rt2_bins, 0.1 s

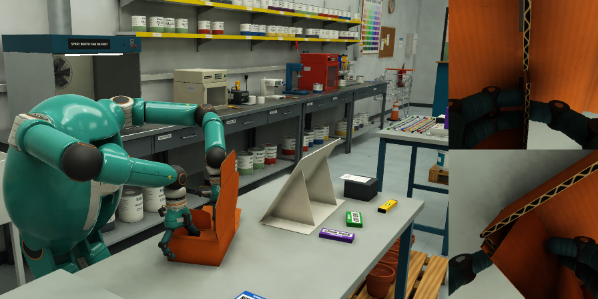R 458 -128 830, 8 1 -100, 36 93 4, 56, tips 0 -36 133, 12 30 131, -12 45 146. L 502 124 834, 12 1 -99, -9 100 0, 0, tips 0 9 128, 12 -6 129, -12 -6 129. Base. Camera 990 -1254 1438, -33 92 -23, 94 34 1

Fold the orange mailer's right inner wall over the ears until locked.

0 129 128 127 127 126 134 151 128 129 127 128 128 128 128 128 128 128 128 128 128 128 128 255 128 128 128 128 128 128 128 128 128 128 128 128
